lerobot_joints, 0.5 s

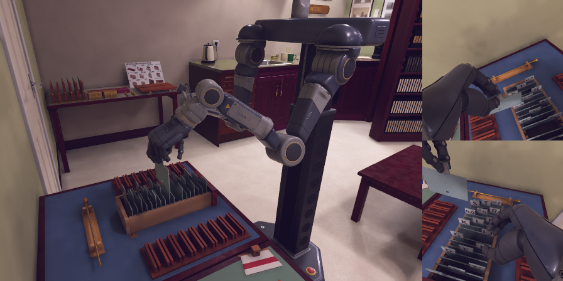R joints 4 13 -12 101 19 -67 24, 521 -59 163, 7 52 -85, 100 -7 3, 28, tips 15 25 124, 24 68 125, 6 68 126, -10 40 65, -21 39 57. L joints 4 42 -17 84 16 -82 24, 618 84 249, 4 -30 -95, -100 -3 -3, 0, tips 14 -40 124, 23 -52 126, 6 -53 125, -10 -43 55, -22 -42 51. Torso joints 630. Base. Camera 844 758 600, -47 -79 -39, -86 50 1
{"right_j1.pos": 3.6, "right_j2.pos": 12.5, "right_j3.pos": -12.2, "right_j4.pos": 100.5, "right_j5.pos": 19.5, "right_j6.pos": -66.5, "right_j7.pos": 23.8, "right_grip.pos": 29, "right_thumb_x.pos": 15.2, "right_thumb_y.pos": 25.2, "right_thumb_z.pos": 124.2, "right_index_x.pos": 23.7, "right_index_y.pos": 68.2, "right_index_z.pos": 125.2, "right_middle_x.pos": 6.0, "right_middle_y.pos": 68.1, "right_middle_z.pos": 125.6, "right_ring_x.pos": -9.8, "right_ring_y.pos": 39.9, "right_ring_z.pos": 65.2, "right_little_x.pos": -21.3, "right_little_y.pos": 39.4, "right_little_z.pos": 57.4, "left_j1.pos": 4.1, "left_j2.pos": 42.4, "left_j3.pos": -17.4, "left_j4.pos": 83.6, "left_j5.pos": 15.6, "left_j6.pos": -81.8, "left_j7.pos": 24.3, "left_grip.pos": 0, "left_thumb_x.pos": 14.4, "left_thumb_y.pos": -39.8, "left_thumb_z.pos": 124.1, "left_index_x.pos": 23.4, "left_index_y.pos": -52.2, "left_index_z.pos": 125.9, "left_middle_x.pos": 6.1, "left_middle_y.pos": -53.2, "left_middle_z.pos": 125.0, "left_ring_x.pos": -9.9, "left_ring_y.pos": -43.3, "left_ring_z.pos": 55.5, "left_little_x.pos": -22.1, "left_little_y.pos": -42.3, "left_little_z.pos": 50.7, "t1.pos": 630.5, "forward.pos": 0.0, "left.pos": 0.0, "turn_left.pos": 0.0}

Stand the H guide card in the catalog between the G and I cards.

{"right_j1.pos": 11.2, "right_j2.pos": 32.1, "right_j3.pos": -4.7, "right_j4.pos": 71.4, "right_j5.pos": 45.9, "right_j6.pos": -65.7, "right_j7.pos": 6.1, "right_grip.pos": 29, "right_thumb_x.pos": 15.3, "right_thumb_y.pos": 25.0, "right_thumb_z.pos": 124.2, "right_index_x.pos": 23.7, "right_index_y.pos": 68.3, "right_index_z.pos": 125.2, "right_middle_x.pos": 6.0, "right_middle_y.pos": 68.8, "right_middle_z.pos": 125.6, "right_ring_x.pos": -9.8, "right_ring_y.pos": 39.7, "right_ring_z.pos": 66.2, "right_little_x.pos": -21.6, "right_little_y.pos": 39.5, "right_little_z.pos": 58.7, "left_j1.pos": -4.4, "left_j2.pos": 34.5, "left_j3.pos": -22.2, "left_j4.pos": 91.2, "left_j5.pos": 6.2, "left_j6.pos": -82.5, "left_j7.pos": 36.1, "left_grip.pos": 0, "left_thumb_x.pos": 15.5, "left_thumb_y.pos": -55.8, "left_thumb_z.pos": 118.1, "left_index_x.pos": 21.1, "left_index_y.pos": -42.5, "left_index_z.pos": 122.0, "left_middle_x.pos": 5.4, "left_middle_y.pos": -47.1, "left_middle_z.pos": 122.1, "left_ring_x.pos": -10.0, "left_ring_y.pos": -43.6, "left_ring_z.pos": 55.4, "left_little_x.pos": -21.4, "left_little_y.pos": -41.4, "left_little_z.pos": 51.4, "t1.pos": 630.5, "forward.pos": 0.1, "left.pos": 0.0, "turn_left.pos": 0.0}
